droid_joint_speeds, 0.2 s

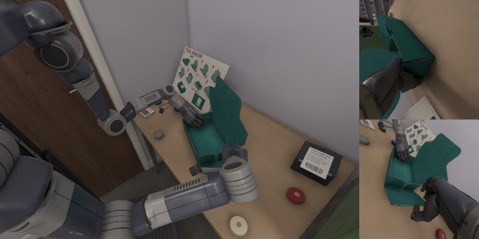R joints -4 20 6 81 43 -80 -68, 508 -69 122, 11 18 -98, 40 89 21, 26, tips 18 19 106, 16 77 108, 6 44 74, -10 40 66, -21 39 60. L joints 1 11 32 75 40 -71 -146, 506 284 23, 66 18 -73, -6 98 19, 4, tips 14 -47 124, 20 -67 124, 4 -66 124, -12 -64 121, -27 -68 109. Torso joints 675. Base. Camera 330 -367 649, 9 74 -66, 97 -22 -12

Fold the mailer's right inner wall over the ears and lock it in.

[0.45, -0.25, 0.25, 0.30, 0.32, -0.38, -0.55, 0.70, 0.000, 0.000, 0.000, 0.000, 0.000, 0.000, 0.000, 0.000, 0.000, 0.000, 0.000, 0.000, 0.000, 0.000, 0.000, 0.00, 0.00, 0.00, 0.00, 0.00, 0.00, 0.00, 1.00, 0.000, 0.000, 0.000, 0.000, 0.000, 0.000, 0.000, 0.000, 0.000, 0.000, 0.000, 0.000, 0.000, 0.000, 0.000, 0.000, 0.000, 0.000, 0.00]
